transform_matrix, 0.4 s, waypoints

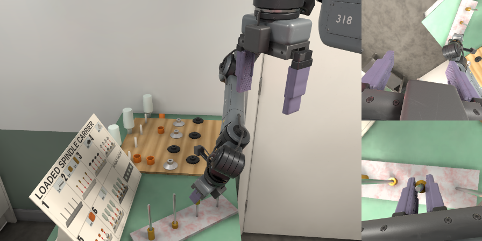R 346 -255 99, 11 -49 -87, -97 -23 1, 18. L 392 -3 538, 0 0 -100, 0 -100 0, 94. Base. Camera 757 310 738, -47 -74 -47, -84 54 -1
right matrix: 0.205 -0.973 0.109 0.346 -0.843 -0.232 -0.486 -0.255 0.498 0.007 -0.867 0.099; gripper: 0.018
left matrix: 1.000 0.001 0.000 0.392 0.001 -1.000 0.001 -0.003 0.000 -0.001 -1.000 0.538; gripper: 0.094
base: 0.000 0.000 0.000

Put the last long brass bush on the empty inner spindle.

right matrix: 0.199 -0.974 0.110 0.346 -0.846 -0.227 -0.483 -0.256 0.495 0.003 -0.869 0.049; gripper: 0.009
base: 0.000 0.000 0.001
